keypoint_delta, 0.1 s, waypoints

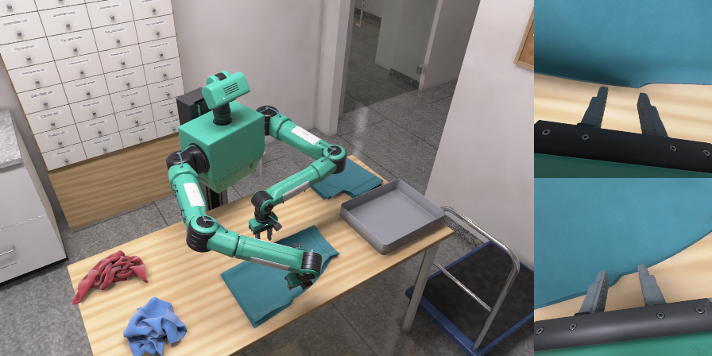R 93 1290 1001, -19 92 33, 88 1 47, 40. L -27 1297 1237, 0 100 1, -88 1 -48, 40. Base. Camera 1369, -1 62 79, 100 1 0

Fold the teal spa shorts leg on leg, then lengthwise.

R511531502495498502493498506 L491528499503500496501500500 B500500500
